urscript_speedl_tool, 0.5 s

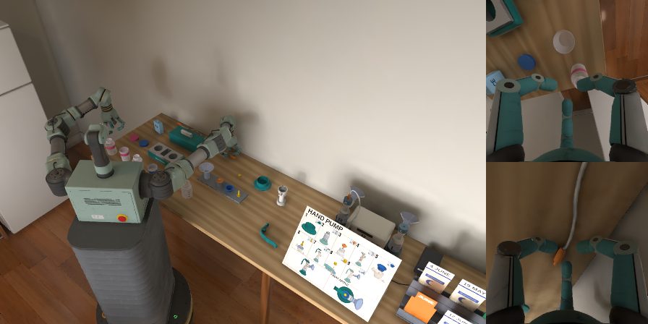R -56 1453 1703, 6 100 5, 73 -8 68, 33, tips 0 -25 133, 21 12 132, -22 12 132. L -712 1282 1697, 3 100 5, -44 6 -90, 34, tips 0 25 133, 22 -12 133, -22 -12 133. Base. Camera 1468, 1 67 75, 100 -1 0

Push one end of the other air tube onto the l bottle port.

speedl(in_tool([0.001, -0.001, 0.021, 0.00, 0.00, 0.00]), a=5) # right
rq_move(194) # right
set_thumb([0.000, 0.000, 0.000]) # right
set_index([0.000, 0.000, 0.000]) # right
set_middle([0.000, 0.000, 0.000]) # right
speedl(in_tool([0.000, 0.001, 0.000, 0.00, 0.00, 0.00]), a=5) # left
rq_move(194) # left
set_thumb([0.000, 0.000, 0.000]) # left
set_index([0.000, 0.000, 0.000]) # left
set_middle([0.000, 0.000, 0.000]) # left
set_base([0.000, 0.000, 0.000])
